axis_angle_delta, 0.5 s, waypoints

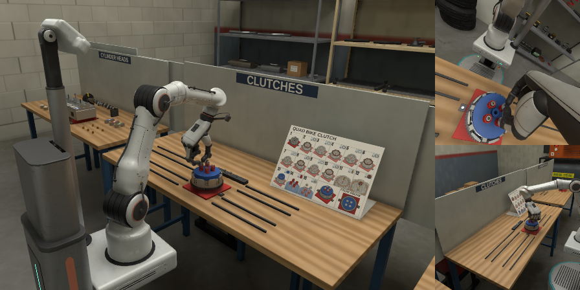R 507 163 122, 18 -4 -98, -97 16 -18, 0, tips 24 52 154, 26 80 157, 9 64 89, -14 60 79, -31 59 72. Base. Camera -380 -932 755, 62 69 -36, 75 -66 2

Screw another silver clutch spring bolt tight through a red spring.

position: -0.1 -0.1 0.2; rotation: 0.03 0.00 1.00 29.0; gripper: 0.3; thumb: 0.0 -0.4 0.0; index: 0.0 0.3 0.0; middle: 0.0 0.0 0.0; ring: 0.0 0.0 0.0; little: 0.1 0.0 0.0
base: 0.0 0.0 0.0
